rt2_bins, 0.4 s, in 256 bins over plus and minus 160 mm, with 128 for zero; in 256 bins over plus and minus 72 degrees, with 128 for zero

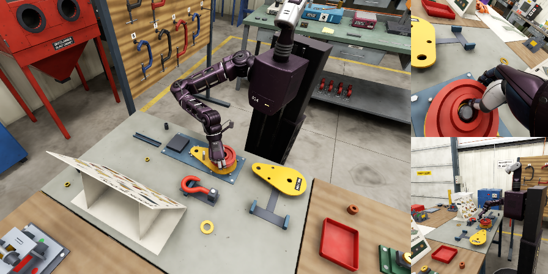R 381 24 61, -25 9 -97, 67 73 -11, 32, tips 13 17 105, 19 63 105, 3 62 105, -8 36 47, -18 35 42. Base. Camera 844 371 787, -50 -50 -71, -72 70 2

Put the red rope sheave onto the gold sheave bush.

0 130 130 128 128 128 128 117 125 93 141 130 149 133 127 146 133 128 128 128 128 128 128 128 128 128
